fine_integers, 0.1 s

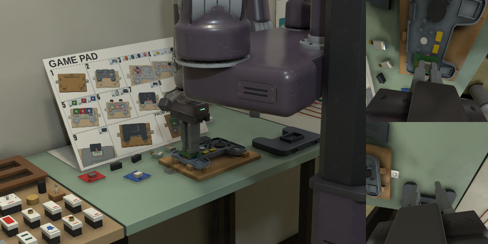R 264 -305 81, 0 0 -100, 19 -98 0, 34. L 303 -50 51, 0 0 -100, -98 22 0, 13. Base. Camera -493 962 546, 60 -74 -32, -78 -62 -4
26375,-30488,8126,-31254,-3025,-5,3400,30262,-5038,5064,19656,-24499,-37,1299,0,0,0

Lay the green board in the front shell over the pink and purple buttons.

26362,-30490,8128,-31252,-3023,-3,3400,30353,-5022,5088,19658,-24494,-32,2299,7,1,4
